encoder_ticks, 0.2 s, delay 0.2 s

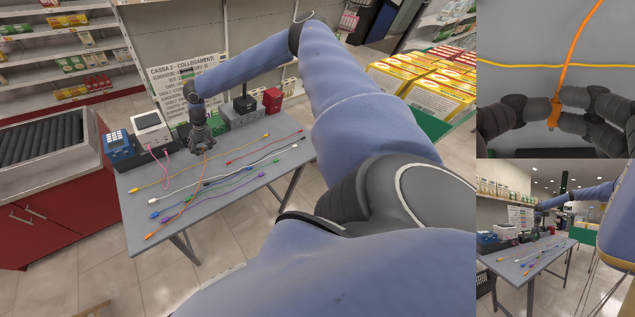R joints 97 43 -121 103 -61 -4 67, 763 -283 53, 8 2 -100, 15 99 3, 5, tips 0 -15 158, 15 12 159, -15 13 160. Torso joints 839. Base. Head -36 50. Camera 120 -52 770, 52 -38 -77, -59 -81 0
3156,2536,676,3216,1357,2005,2811,5,0,-15,158,15,12,159,-15,13,160,839,0,0,2048,1638,2614

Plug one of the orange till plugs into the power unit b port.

3140,2507,677,3123,1381,2039,2672,0,0,-3,150,15,2,154,-15,1,154,839,0,0,2048,1638,2614
